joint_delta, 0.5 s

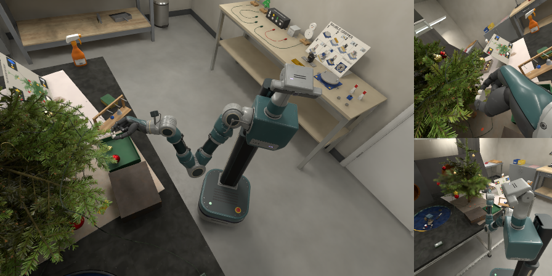R joints 26 18 59 132 -21 -79 75, 296 -637 341, 74 -62 -26, -65 -76 0, 13, tips 15 27 124, 15 67 125, 7 44 65, -10 42 58, -22 41 52. Torso joints 678. Base. Camera 806 -261 1137, -61 0 -80, -19 97 15

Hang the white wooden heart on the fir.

R516516490446489526509487t500506499i501493498m500500501r500499501l500500500 B500500500
